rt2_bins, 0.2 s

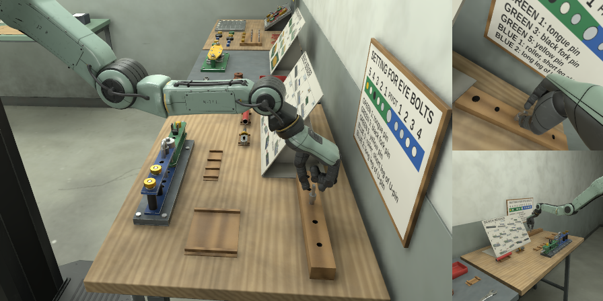R 849 -75 95, -1 0 -100, 100 -9 -1, 8, tips 19 37 149, 21 75 150, 8 52 90, -13 48 80. Base. Camera 726 -834 626, -11 86 -50, 99 12 -1

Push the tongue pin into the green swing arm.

0 127 128 123 129 127 128 238 128 128 128 128 128 128 128 128 128 128 128 128 128 128 128
